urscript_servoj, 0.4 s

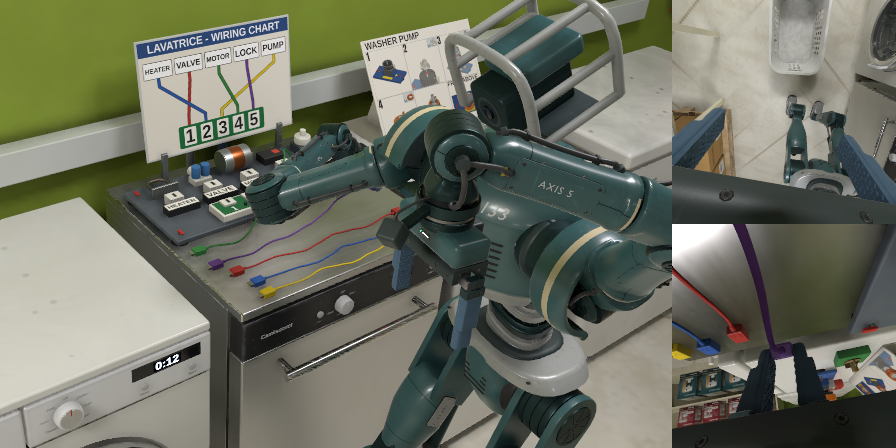R joints 60 27 114 115 -81 -56 -151, -96 -590 68, -65 -11 -75, 17 -99 1, 19. L joints -23 141 47 79 135 -107 27, 418 294 476, 0 0 -100, 0 -100 0, 110. Torso joints 433. Base. Camera 950 919 1081, -45 -72 -53, -87 49 8
servoj([1.0534, 0.4697, 1.9865, 2.0025, -1.4132, -0.9737, -2.6281]) # right
rq_move(211) # right
servoj([-0.3965, 2.4641, 0.8157, 1.3820, 2.3551, -1.8627, 0.4783]) # left
rq_move(0) # left
set_torso([0.433])
set_base([0.000, 0.000, 0.0000])

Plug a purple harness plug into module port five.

servoj([1.2314, 0.6888, 1.7781, 1.8899, -1.4828, -1.2771, -2.7445]) # right
rq_move(255) # right
set_base([0.000, 0.000, 0.0003])
